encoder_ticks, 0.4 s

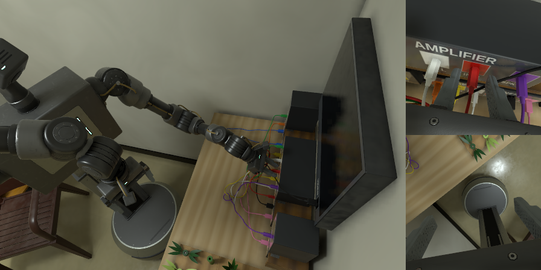R joints 147 -12 -131 96 -28 50 -155, 454 40 468, 0 0 -100, 1 -100 0, 110. L joints 21 27 -1 89 -11 -63 -141, 666 494 169, 70 32 -64, 41 -91 0, 36. Torso joints 856. Base. Camera 835 32 1084, -47 37 -80, 74 66 -13
3715,1914,558,3137,1726,2614,285,110,2284,2353,2032,3056,1925,1335,442,36,856,0,0,2048

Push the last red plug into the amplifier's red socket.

3716,1915,559,3141,1726,2612,286,110,2260,2340,2066,3119,1910,1292,433,36,856,0,0,2048
